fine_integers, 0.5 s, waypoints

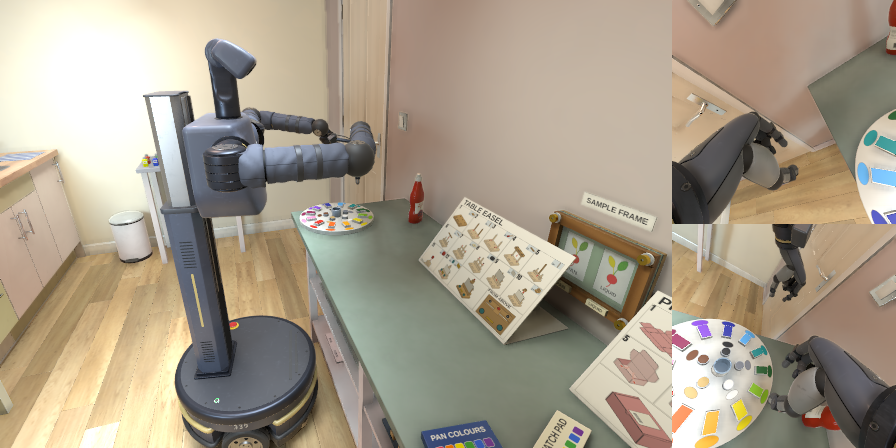R 471 225 185, 0 0 -100, 24 97 0, 29, tips 15 17 124, 15 77 125, 6 44 74, -10 40 66, -22 39 59. L 450 486 148, 0 0 -100, -95 -32 0, 19, tips 16 -23 125, 15 -70 126, 7 -43 74, -10 -40 66, -21 -39 60. Base. Camera 242 -1135 604, 9 91 -41, 99 -11 -2
47120,22485,18481,3761,31162,13,2865,1543,1666,12431,1532,7679,12545,575,4384,7414,-975,4000,6595,-2151,3915,5948,45031,48643,14752,-25540,18260,-53,1894,1562,-2280,12458,1517,-7020,12556,652,-4328,7405,-980,-4024,6577,-2144,-3930,5967,0,0,0

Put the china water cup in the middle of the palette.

done
